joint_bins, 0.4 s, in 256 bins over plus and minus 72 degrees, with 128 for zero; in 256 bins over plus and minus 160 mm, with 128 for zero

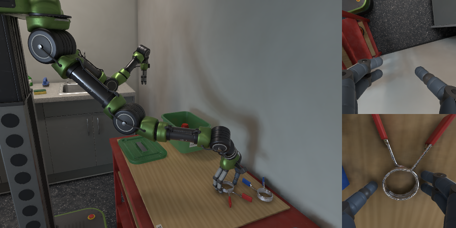R joints 33 43 46 30 -60 129, 675 -554 26, 0 0 -100, -99 -15 0, 72, tips 0 -45 146, 12 44 146, -12 44 146. L joints 19 40 93 -30 -103 -144, 627 459 260, 0 -1 -100, 36 93 -1, 54, tips 0 36 146, 12 -35 147, -12 -35 147. Torso joints 645. Base. Camera 143 -1162 598, 38 86 -33, 92 -39 3

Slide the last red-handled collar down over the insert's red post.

128 128 128 128 128 128 99 128 138 128 128 118 128 128 118 128 128 128 128 128 128 128 109 128 128 128 128 128 128 128 128 128 128 128 128 128
